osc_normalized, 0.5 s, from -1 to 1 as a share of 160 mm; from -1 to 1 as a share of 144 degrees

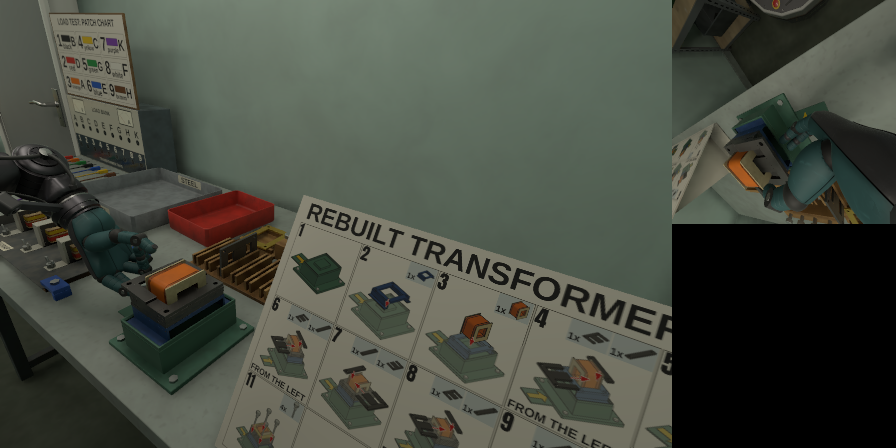R 649 -106 98, 33 -94 -5, -9 2 -100, 60, tips 15 11 122, 24 85 122, 6 85 123, -9 32 78, -18 32 70. Base. Camera 416 -563 402, 79 45 -42, 53 -84 8

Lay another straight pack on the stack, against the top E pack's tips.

[0.007, 0.113, -0.003, 0.069, -0.195, -0.081, -0.30, 0.000, 0.000, 0.000, 0.000, -0.001, 0.007, 0.000, 0.000, 0.000, 0.000, 0.000, 0.000, 0.000, 0.000, 0.000, 0.000, 0.000, 0.000]
